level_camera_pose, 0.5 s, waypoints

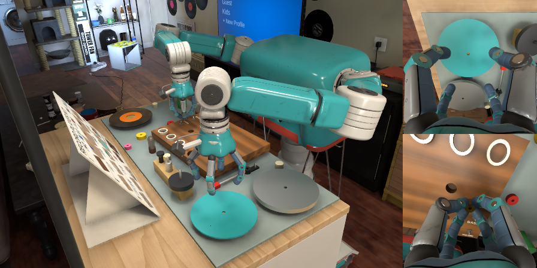R -89 491 1011, 0 100 0, -12 0 99, 9, tips 0 -11 123, 11 0 123, 0 12 123, -11 0 123. L 7 447 592, -1 100 0, -97 -1 24, 76, tips 0 45 123, 45 0 123, 0 -45 123, -45 0 123. Base. Camera 584, -3 49 87, 100 6 0
R478623503500600500488500599009t500500500i500500500m500500500r500500500 L502612398499600500403499524076t500500500i500500500m500500500r500500500 B500500500

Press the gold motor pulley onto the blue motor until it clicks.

R499618469500600499460501592000t500513493i481500489m500480488r519500489
